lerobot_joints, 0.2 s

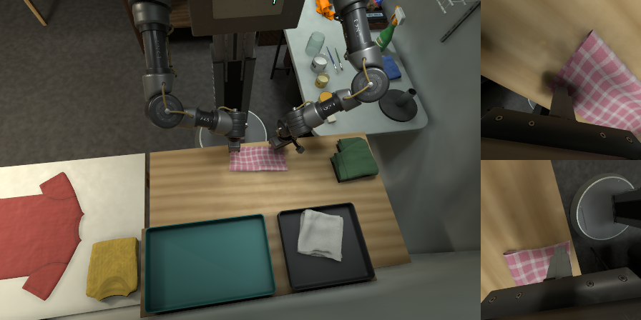R joints 57 9 -109 90 -65 -32 85, 358 -70 814, 1 0 -100, -100 9 -1, 0. L joints 66 14 -122 92 -52 -24 5, 390 133 814, 0 0 -100, 32 -95 0, 0. Torso joints 915. Base. Camera 827 -165 1831, -37 11 -92, 16 99 5
{"right_j1.pos": 57.3, "right_j2.pos": 8.7, "right_j3.pos": -109.1, "right_j4.pos": 89.5, "right_j5.pos": -65.1, "right_j6.pos": -32.3, "right_j7.pos": 84.6, "right_grip.pos": 0, "left_j1.pos": 66.4, "left_j2.pos": 14.0, "left_j3.pos": -122.3, "left_j4.pos": 91.6, "left_j5.pos": -52.1, "left_j6.pos": -23.7, "left_j7.pos": 4.8, "left_grip.pos": 0, "t1.pos": 914.9, "forward.pos": 0.0, "left.pos": 0.0, "turn_left.pos": 0.0}

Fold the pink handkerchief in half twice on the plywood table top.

{"right_j1.pos": 57.4, "right_j2.pos": 8.6, "right_j3.pos": -109.1, "right_j4.pos": 89.3, "right_j5.pos": -65.1, "right_j6.pos": -32.2, "right_j7.pos": 84.6, "right_grip.pos": 0, "left_j1.pos": 66.4, "left_j2.pos": 14.8, "left_j3.pos": -122.4, "left_j4.pos": 91.8, "left_j5.pos": -51.7, "left_j6.pos": -23.6, "left_j7.pos": 4.1, "left_grip.pos": 0, "t1.pos": 914.6, "forward.pos": 0.1, "left.pos": 0.0, "turn_left.pos": 0.0}
